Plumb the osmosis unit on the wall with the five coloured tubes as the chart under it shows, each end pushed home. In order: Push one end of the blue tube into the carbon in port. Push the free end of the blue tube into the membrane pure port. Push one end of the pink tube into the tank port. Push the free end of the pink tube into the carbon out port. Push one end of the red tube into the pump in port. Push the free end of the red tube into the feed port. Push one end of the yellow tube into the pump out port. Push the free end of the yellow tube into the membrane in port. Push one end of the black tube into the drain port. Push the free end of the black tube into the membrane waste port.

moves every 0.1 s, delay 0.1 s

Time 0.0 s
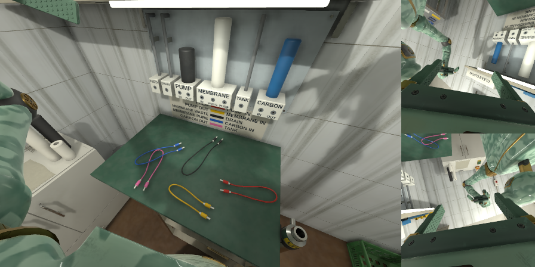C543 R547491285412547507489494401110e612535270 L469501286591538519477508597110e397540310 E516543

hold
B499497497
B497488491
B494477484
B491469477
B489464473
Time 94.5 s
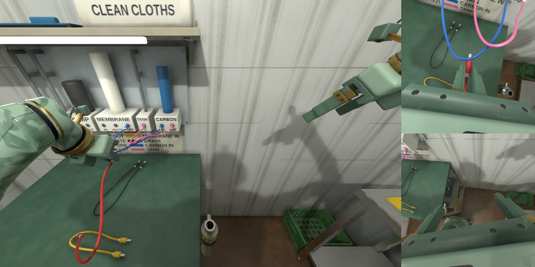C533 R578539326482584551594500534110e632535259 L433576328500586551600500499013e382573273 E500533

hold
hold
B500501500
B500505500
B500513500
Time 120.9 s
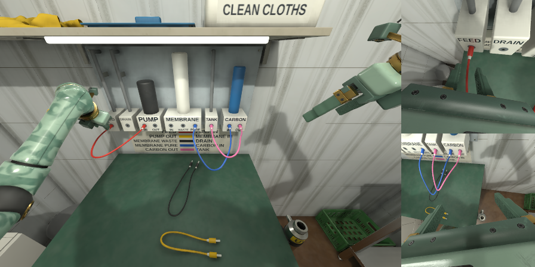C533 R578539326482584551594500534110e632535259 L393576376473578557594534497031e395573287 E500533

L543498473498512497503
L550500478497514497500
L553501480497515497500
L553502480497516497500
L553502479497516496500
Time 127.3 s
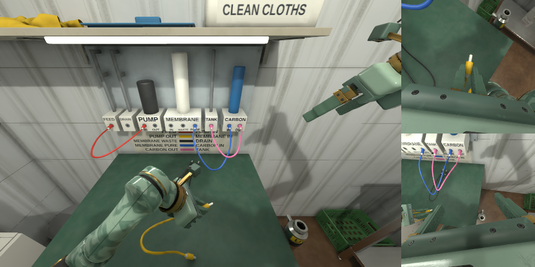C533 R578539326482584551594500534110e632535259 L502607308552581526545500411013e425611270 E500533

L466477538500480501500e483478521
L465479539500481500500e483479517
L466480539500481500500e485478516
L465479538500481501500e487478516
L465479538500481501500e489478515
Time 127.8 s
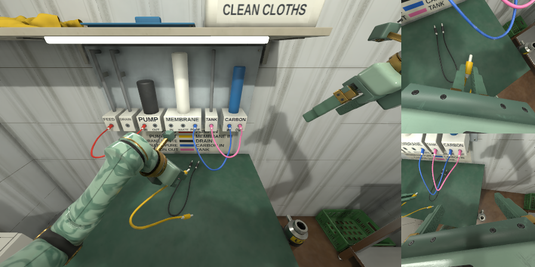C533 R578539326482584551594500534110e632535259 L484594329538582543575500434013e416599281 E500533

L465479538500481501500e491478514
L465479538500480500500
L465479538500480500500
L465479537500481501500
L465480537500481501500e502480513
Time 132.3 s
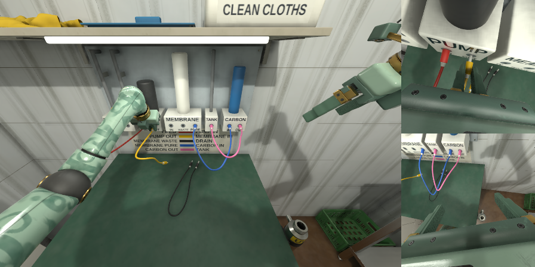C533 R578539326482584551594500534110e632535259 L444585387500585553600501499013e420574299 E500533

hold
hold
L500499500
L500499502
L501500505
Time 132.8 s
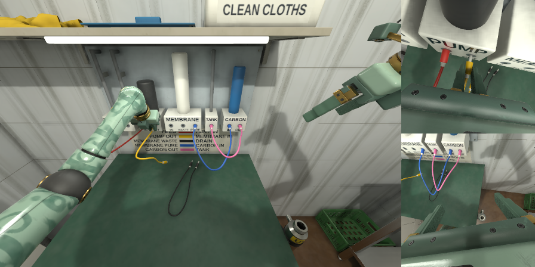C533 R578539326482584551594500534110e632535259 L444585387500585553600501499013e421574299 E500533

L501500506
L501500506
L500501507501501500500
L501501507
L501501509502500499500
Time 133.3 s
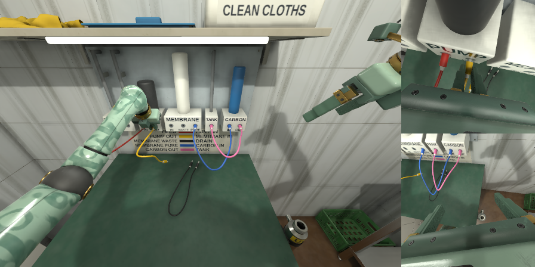C533 R578539326482584551594500534110e632535260 L444585390500585552600501499013e422572301 E500533

L501501511
L501502513
L500502514503500500500
L500502513
L500503515
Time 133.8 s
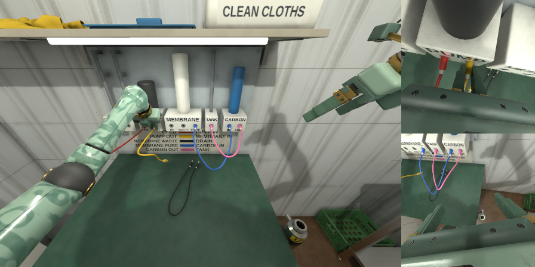C533 R578538326482584551594500534110e632535260 L444585392500585552600501499014e423570302 E500533

L501503517
L501503519
L500504505499500500500
hold
L501504504
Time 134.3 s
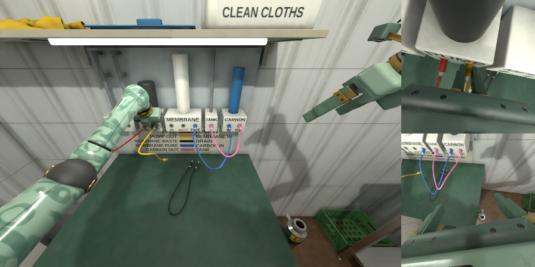C533 R578538326482584551594500534110e632535260 L444585393500586551600501499014e424569303 E500533

hold
hold
hold
L501503501
L500503497
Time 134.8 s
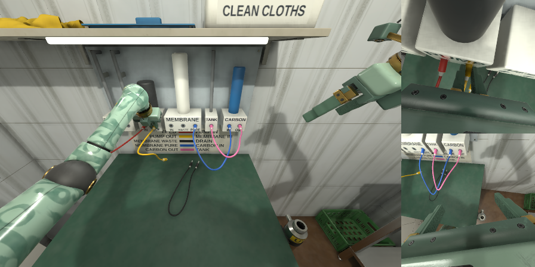C533 R578538326482584551594500534110e632535260 L444585392499586551600501499013e424569302 E500533

hold
L501502496
hold
hold
L500502500
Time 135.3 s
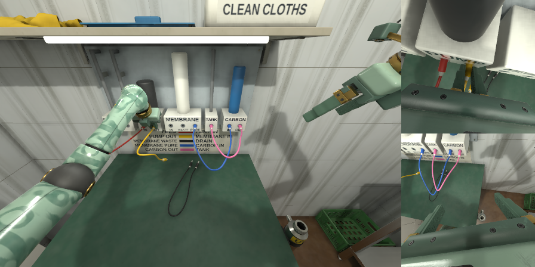C533 R578539326482584551594500534110e632535259 L444585391500585552600501499013e423570300 E500533

L500501502500500500500
L500501503
hold
hold
L500501501500500500510
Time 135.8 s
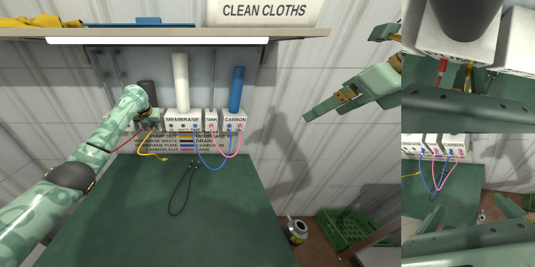C533 R578539326482584551594500534110e632535259 L444585392499585552600501499013e424570302 E500533

L500501501500500500503
L500501499501500500506
L499499497
L499497496500500500507
L500492494
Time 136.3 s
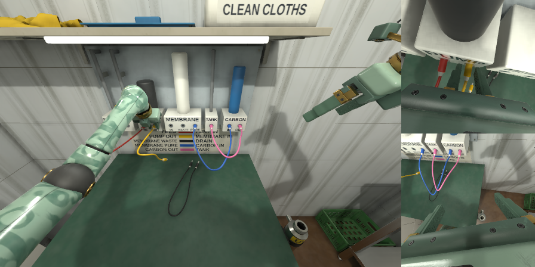C533 R578539326482584551594500534110e632535259 L444585391499585553600501499029e423571301 E500533

L500486491500500500503
L500479481
L500475469
L499479457498502502500
L500486448495505505500e475502491
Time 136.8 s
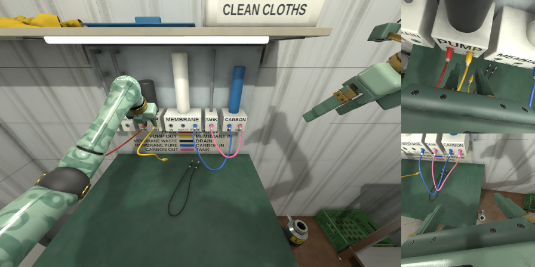C533 R578539326482584551594500534110e632535259 L444575381499585553600502498032e420572300 E500533

L502493445491509509500e458481490
L502499442487513513503e451460490
L500503441484515516500e456449489
L499506441483516517500e466446489
L499512446483517518500e477452490
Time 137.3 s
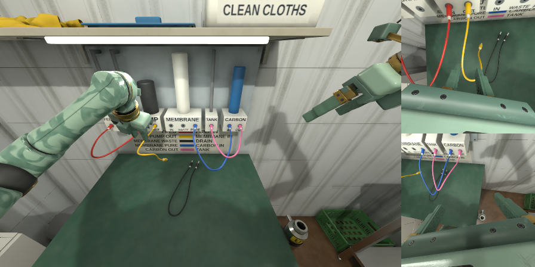C533 R578539326482584551594500534110e632535259 L445573350488592538594522475032e400559294 E500533

L498521454484517519503e489463494
L496531467486517520500e500475500
L496541479489517521500e509491506
L496547490492516521500e514504510
L496551496493516521500e518515512
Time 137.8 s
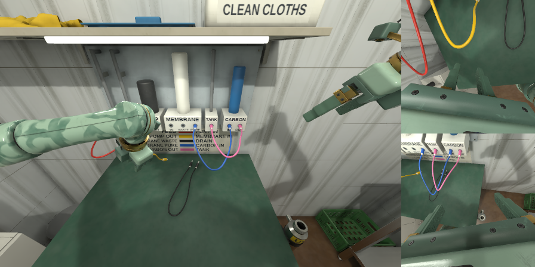C533 R578539326482584551594500534110e632535259 L443589332462589524567544441035e396543293 E500533

L497552499496516520500e520520512
L497551501498516520500e524523512
L498550501500515521500e525525511
L499549503502516521500e527529509
L503545509504517521500e529535506
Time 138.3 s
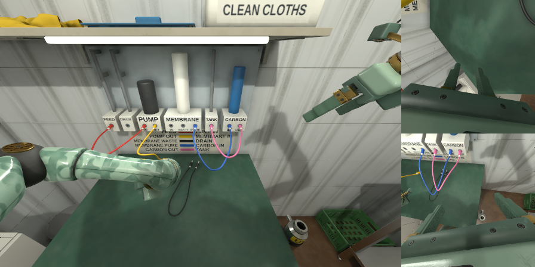C533 R578539326482584551594500534110e632535259 L442618332437569535524560424035e408554299 E500533

L508540516506517521500
L516528527508517521500
L524517536510518521500
L529505543511518519500
L532498546512517517500
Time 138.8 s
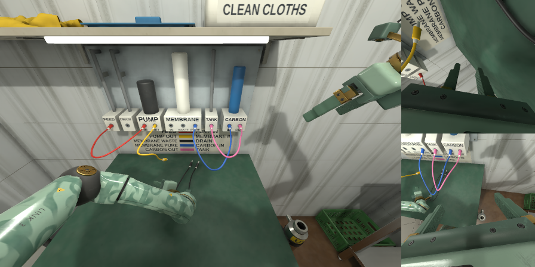C533 R578539326482584551594500534110e632535259 L449634346430534563473569433035e428573301 E500533

L533495547512516516500e540514496
L531495543511515515500e535517492
L525496533509513512500e526515491
L518497523506510508500e519511493
L509497512503505504500e509505496
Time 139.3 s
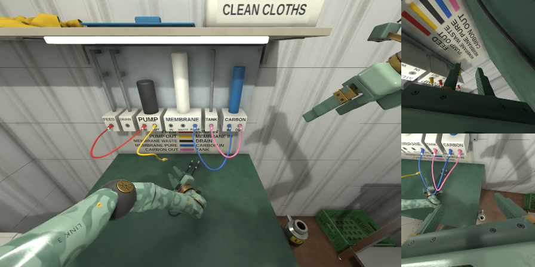C533 R578539326482584551594500534110e632535259 L465632368445501583438567458035e448582298 E500533

L502499504
hold
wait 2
L500499500
L499499500
L498498499
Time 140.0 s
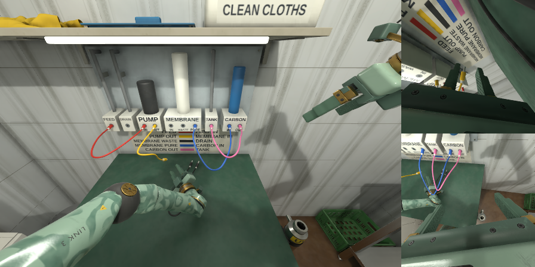C533 R578539326482584551594500534110e632535259 L466632370447498585436566461035e450583297 E500533

hold
hold
L500500500
hold
L495495501
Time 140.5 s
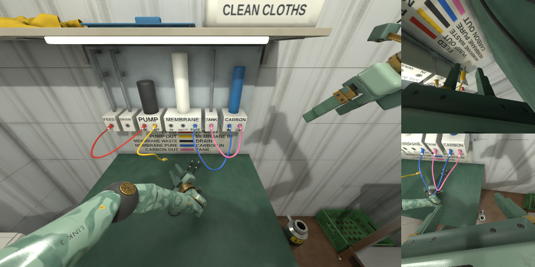C533 R578539326482584551594500534110e632535259 L466632370447498585436566461035e450583297 E500533

L486487505499500500500e478493506
L479481509
L476479512
L478482511500500500500
L483488509
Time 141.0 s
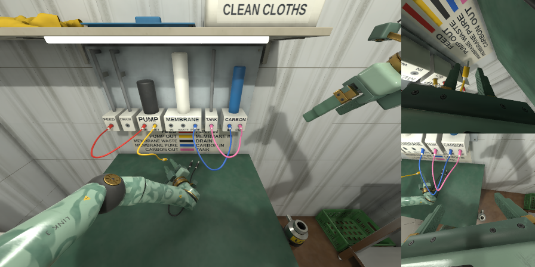C533 R578539326482584551594500534110e632535259 L458624374447499585436566460035e440578300 E500533

L488493506
L495497502
hold
hold
L500500499500500500465
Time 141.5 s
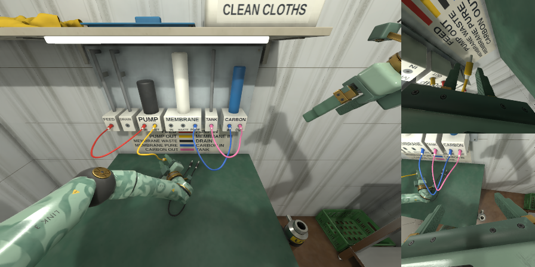C533 R578539326482584551594500534110e632535259 L453621377447500585436566460035e435574301 E500533

hold
hold
L500499500
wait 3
L502489493499499499500
L505479485498497497500
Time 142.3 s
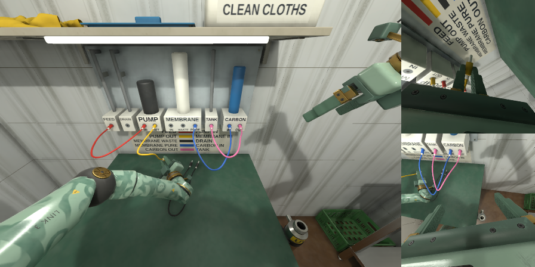C533 R578539326482584551594500534110e632535259 L453621377447500585436566460013e435574301 E500533

L503481474494492492500e484495500
L501487463490486487500e484504496
L500492458488482484500
L500496460488483483500e490525488
L500498469491487486500e499487505
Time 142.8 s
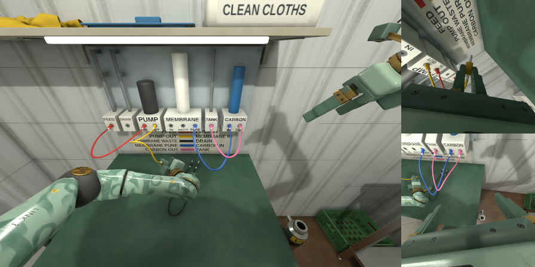C533 R578539326482584551594500534110e632535259 L454614361435523572458568440013e426576300 E500533

L499499477494490490500e505459516
L498499479494490492500e506460514
L499500479494490491500e504469509
L499498475494489488500e503466507
L500496467494485483500e500458506
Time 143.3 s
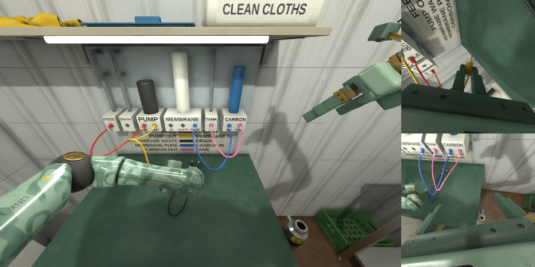C533 R578539325482584551594500534110e632535259 L454613347430546554486566426013e427562304 E500533

L503492466494482479500e495456503
L505485472495481478500e488464499
L506477481497481478500
L508471489500481477500
L509468497502482477500
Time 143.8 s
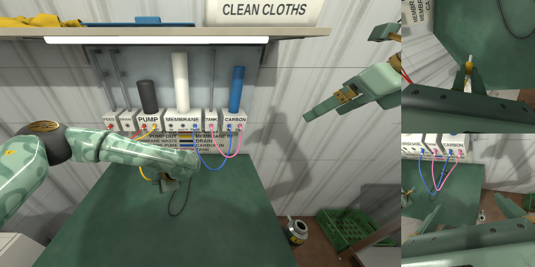C533 R578539326482584551594500534110e632535259 L456607333441575529533556424013e422542304 E500533

L509468503504482478500
L509472509506482478500
L509476517507482479500
L508481524509483480500e486507495
L507486531512483480500e486518496
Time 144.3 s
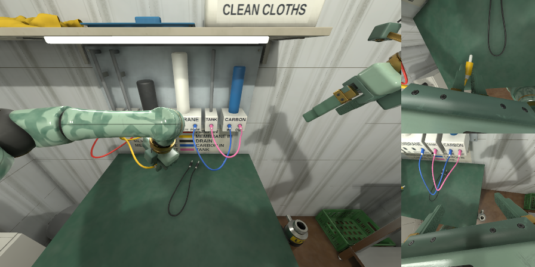C533 R578539326482584551594500534110e632535259 L462591336469593521577537448013e411535300 E500533

L505490536514483481500e489520497
L505492539515483482500
L505493542514483483500
L505494544514484484500
L504498545512487487500
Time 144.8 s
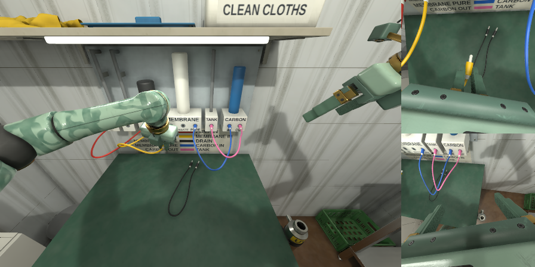C533 R578539326482584551594500534110e632535259 L465585356493592538598514484013e407543299 E500533

L503503544508492491500
L502505537505496495500
L501505528
L500504517
L500503507
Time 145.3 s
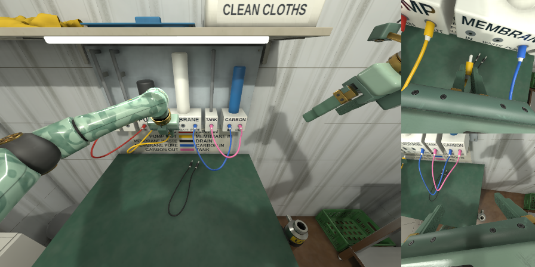C533 R578539326482584551594500534110e632535259 L466586378501587548600500499013e413549302 E500533

hold
hold
hold
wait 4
L500499500
L499498502
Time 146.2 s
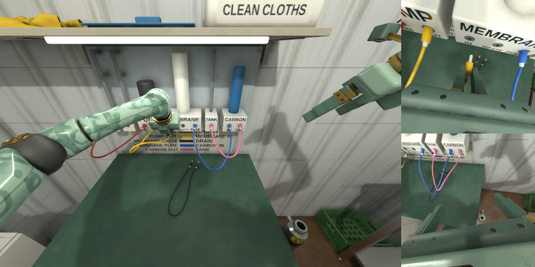C533 R578539326482584551594500534110e632535259 L466587380501587549600500499013e415550302 E500533

L498496503501499500500
L497496503
L497496503501500500500
L498496504
L498496504
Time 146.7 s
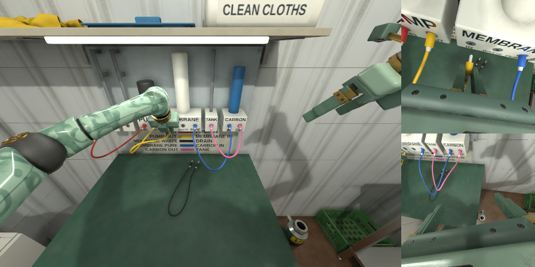C533 R578539326482584551594500534110e632535259 L465585382500587550600500499013e415549302 E500533

L498497504501500500500
L498498503
L498499504
L499501505
L500502505
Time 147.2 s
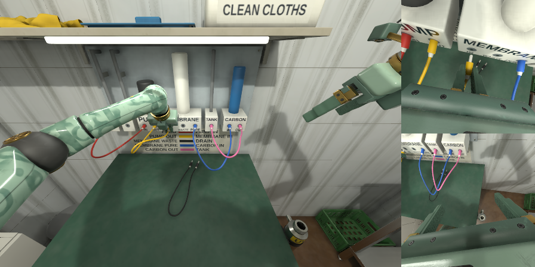C533 R578539326482584551594500534110e632535259 L464584384500586551600500499013e416549303 E500533

L499502504
L499501504
L499501505
L499502505
L500502504
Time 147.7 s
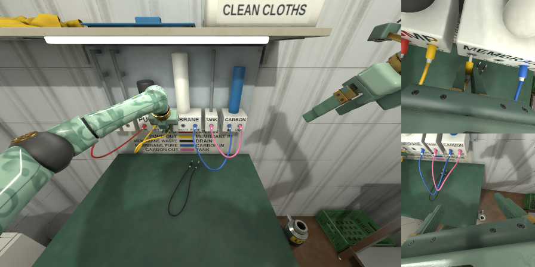C533 R578539326482584551594500534110e632535259 L463586387500586551600500499013e419550304 E500533

L500501504
L500500499
hold
hold
hold
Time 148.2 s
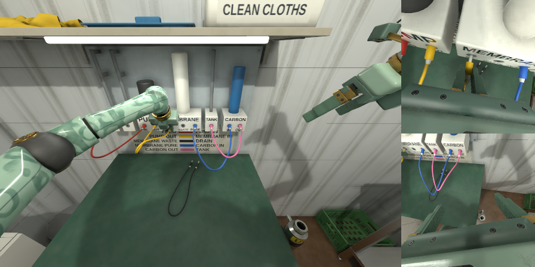C533 R578539326482584551594500534110e632535259 L464586387500586551600500499013e419550303 E500533

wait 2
L500499501
L500499503
L500500505
L499501506
L499501507501500499500
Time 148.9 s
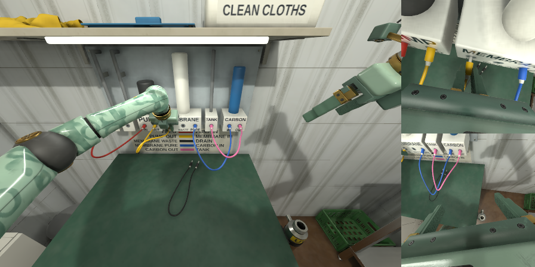C533 R578539326482584551594500534110e632535259 L463585389500586551600500499013e420550304 E500533

L499501508
L499501509502499500500
L499502509
L499502511
L499502513502500500500
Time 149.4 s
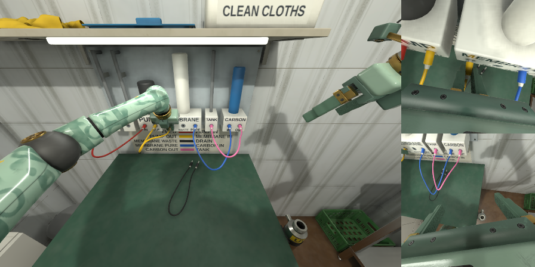C533 R578538326482584551594500534110e632535260 L464586391500586551600500499013e422550305 E500533

L499502515
L499502516
L499502515
L499503518
L499503520
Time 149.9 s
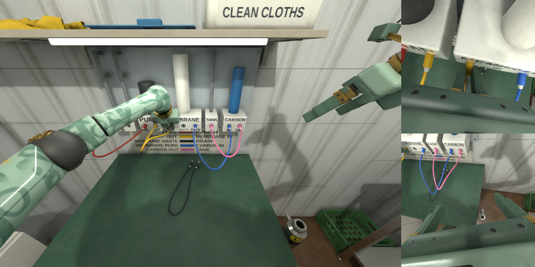C533 R578538326482584551594500534110e632535261 L464586393500586551600500499013e425550307 E500533

L500504505500500500500
hold
hold
hold
hold
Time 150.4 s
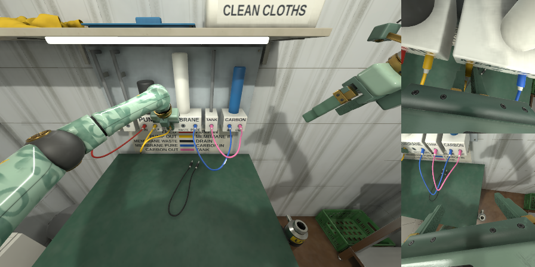C533 R578539326482584551594500534110e633535260 L464585392500586550600500500013e424549306 E500533

hold
L501503500499500500500
L501503496
hold
L501503496
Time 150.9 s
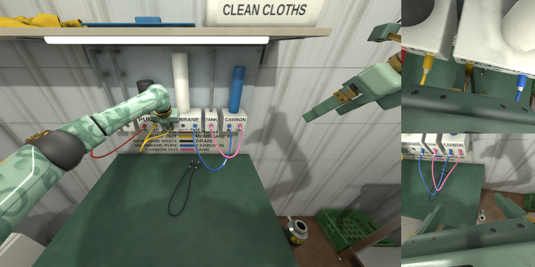C533 R578539326482584551594500534110e632535259 L463585391500586550600500500013e423549304 E500533

hold
hold
hold
L501502498499501500500
L501501501500501500500
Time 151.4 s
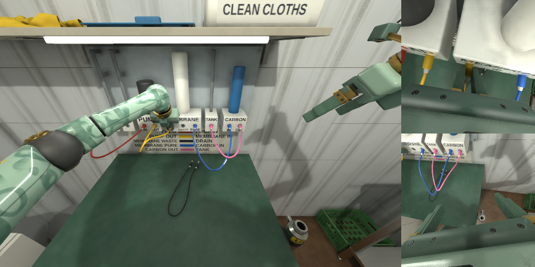C533 R578539326482584551594500534110e632535259 L463585392500586551600500500013e423549304 E500533

L500501501500500500500
L500501502
hold
L500501501500500500510
L500501500
L500500499
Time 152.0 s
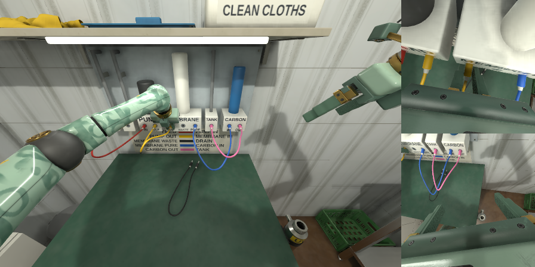C533 R578539326482584551594500534110e632535259 L464586392500586551600500499023e424550305 E500533

L500498497
L500497496501500500505
L500495495
L499491494
L499481487
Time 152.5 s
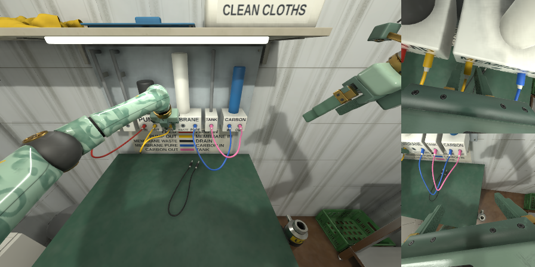C533 R578539326482584551594500534110e632535259 L464585391500586552600500499028e422550304 E500533

L499474477500500500505
L497475463
L494480453499502500500
L484483452499504500500
L475483456500506500500
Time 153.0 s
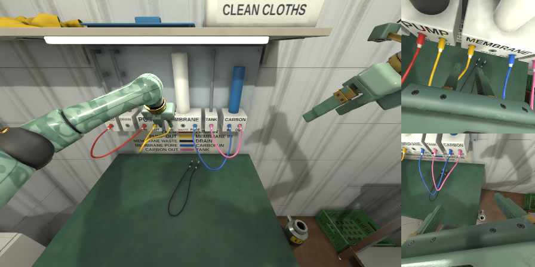C533 R578539326482584551594500534110e632535259 L462573375501585552600500498033e409545300 E500533

L471483458500508500500
L469484459500509500500
L468484459500509500500
L468483460500509500500
L468483459500509500500
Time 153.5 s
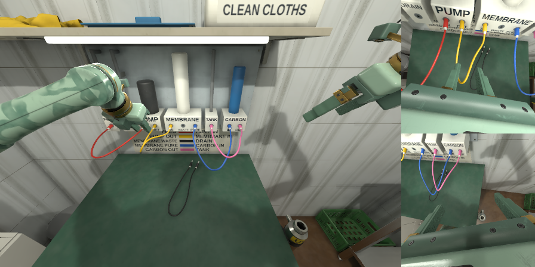C533 R578539326482584551594500534110e632535259 L447564352508584553599501484033e386542285 E500533

L468484460500508500500
L469484461499508500500
L471485464499508500500
L477488471500506500500
L485492480500504500500
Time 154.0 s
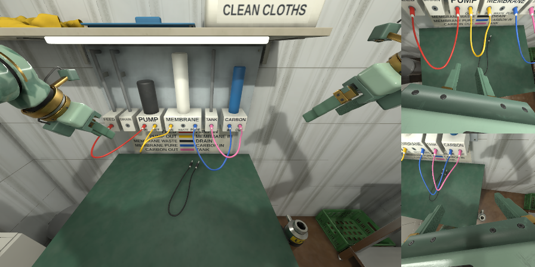C533 R578539326482584551594500534110e632535259 L430555331517584552595500468033e370541262 E500533

L492496490
L498498497
hold
hold
B500499500
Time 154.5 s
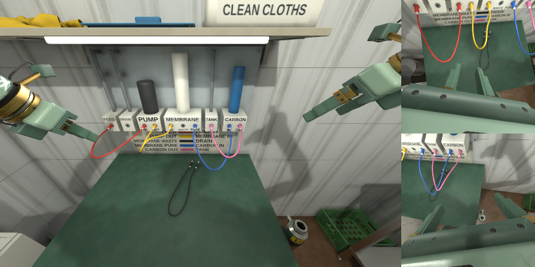C533 R578539326482584551594500534110e632535259 L426553326519584552594501465033e367541255 E500533

B500493500
L500500500500501500500 B500481500
L503499500 B500469500
B500462499
B499461499
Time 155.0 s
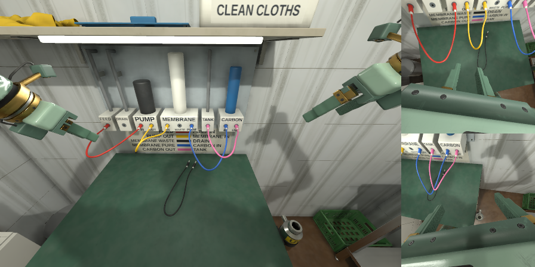C533 R578538326482584551594500534110e634535259 L426553326520584551593500464033e368541255 E500533

B499466500
B500475500
B500487500
hold
hold
